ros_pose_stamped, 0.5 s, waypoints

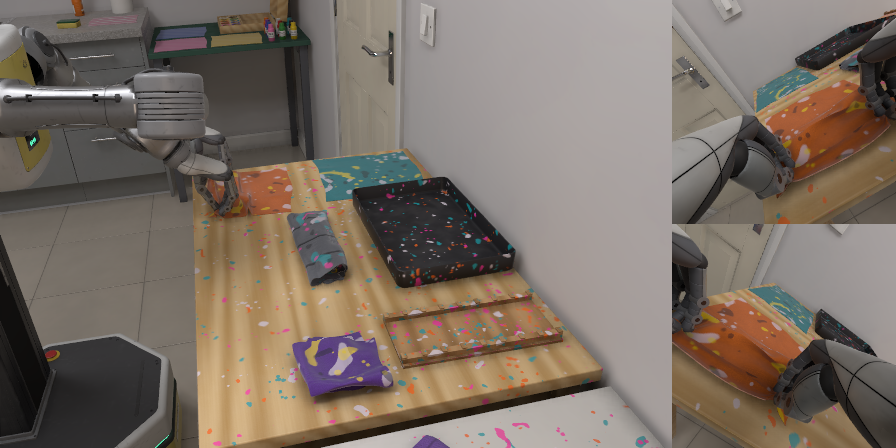R 482 -69 815, 2 2 -100, 100 2 2, 0, tips 18 47 132, 24 60 134, 6 58 133, -11 56 132. L 478 112 815, 5 -14 -99, -100 -2 -5, 0, tips 18 -48 131, 26 -60 135, 6 -60 133, -11 -57 131. Base. Camera 528 -1284 1427, 16 86 -49, 98 -20 -4
right_pose: {position: {x: 0.4822, y: -0.0690, z: 0.8150}, orientation: {x: 0.701, y: 0.713, z: 0.016, w: 0.000}}
right_gripper: {position: 0.0000}
right_thumb: {thumb_x: 0.0180, thumb_y: 0.0465, thumb_z: 0.1323}
right_index: {index_x: 0.0244, index_y: 0.0595, index_z: 0.1345}
right_middle: {middle_x: 0.0060, middle_y: 0.0578, middle_z: 0.1334}
right_ring: {ring_x: -0.0113, ring_y: 0.0564, ring_z: 0.1315}
left_pose: {position: {x: 0.4779, y: 0.1124, z: 0.8152}, orientation: {x: 0.709, y: -0.701, z: 0.068, w: 0.032}}
left_gripper: {position: 0.0000}
left_thumb: {thumb_x: 0.0184, thumb_y: -0.0480, thumb_z: 0.1314}
left_index: {index_x: 0.0257, index_y: -0.0604, index_z: 0.1351}
left_middle: {middle_x: 0.0058, middle_y: -0.0605, middle_z: 0.1332}
left_ring: {ring_x: -0.0110, ring_y: -0.0570, ring_z: 0.1309}
base: {forward: 0.0000, left: 0.0000, turn_left: 0.000}

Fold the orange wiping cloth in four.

right_pose: {position: {x: 0.4832, y: -0.0697, z: 0.8187}, orientation: {x: 0.701, y: 0.713, z: 0.014, w: 0.004}}
right_thumb: {thumb_x: 0.0201, thumb_y: 0.0697, thumb_z: 0.1212}
right_index: {index_x: 0.0221, index_y: 0.0459, index_z: 0.1290}
right_middle: {middle_x: 0.0060, middle_y: 0.0530, middle_z: 0.1314}
right_ring: {ring_x: -0.0113, ring_y: 0.0562, ring_z: 0.1315}
left_pose: {position: {x: 0.4796, y: 0.1123, z: 0.8198}, orientation: {x: 0.710, y: -0.701, z: 0.063, w: 0.036}}
left_thumb: {thumb_x: 0.0204, thumb_y: -0.0680, thumb_z: 0.1214}
left_index: {index_x: 0.0219, index_y: -0.0442, index_z: 0.1280}
left_middle: {middle_x: 0.0058, middle_y: -0.0545, middle_z: 0.1312}
left_ring: {ring_x: -0.0110, ring_y: -0.0560, ring_z: 0.1309}
base: {forward: 0.0000, left: 0.0001, turn_left: 0.000}
